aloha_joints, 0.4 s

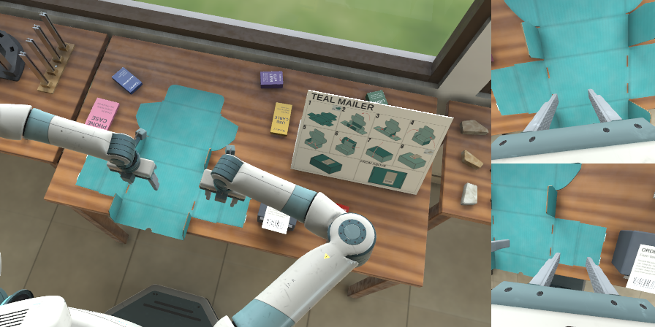R joints 90 40 -101 116 87 -72 76, 533 -146 94, -1 13 -99, 0 -99 -13, 65. L joints 99 28 -119 112 88 -63 83, 532 114 58, -1 -2 -100, 0 -100 2, 75. Torso joints 687. Base. Camera 174 -322 1368, 36 10 -93, 25 -97 0
[1.727, 0.489, -2.078, 1.962, 1.545, -1.098, 1.445, 0.59, 1.571, 0.702, -1.771, 2.021, 1.517, -1.263, 1.318, 0.51, 0.687, 0.000, 0.000, 0.000]

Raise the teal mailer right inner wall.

[1.701, 0.468, -2.091, 1.930, 1.517, -1.098, 1.449, 0.66, 1.512, 0.718, -1.822, 1.934, 1.437, -1.264, 1.236, 0.75, 0.687, 0.000, 0.000, 0.000]
